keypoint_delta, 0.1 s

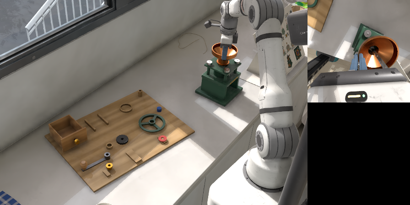R 328 990 1530, 1 100 -1, 19 0 98, 3. Base. Camera 1233, 1 64 77, 100 -2 0

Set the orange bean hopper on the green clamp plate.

R500505500501501505499501496 B500500500
